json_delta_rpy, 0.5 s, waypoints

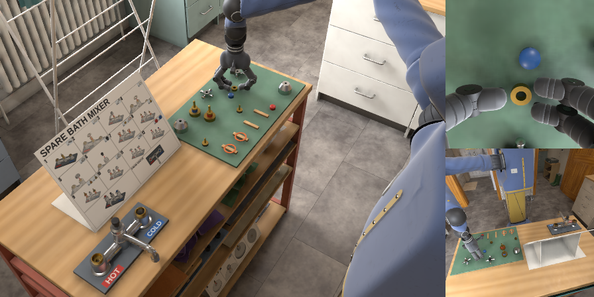R 801 -527 18, 0 0 -100, 95 31 0, 26, tips 0 -25 158, 15 24 160, -15 23 160. Base. Camera 175 694 1192, 33 -58 -74, -88 -48 -1

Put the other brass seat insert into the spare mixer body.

{"arm": {"position": {"x": 0.1, "y": -0.1, "z": -0.1}, "rotation": {"roll": 0.0, "pitch": 0.0, "yaw": 0.2}, "grip": 0.07, "thumb": {"thumb_x": 0.0, "thumb_y": 6.1, "thumb_z": 0.0}, "index": {"index_x": 0.0, "index_y": -9.5, "index_z": 0.0}, "middle": {"middle_x": 0.0, "middle_y": -9.5, "middle_z": 0.0}}}
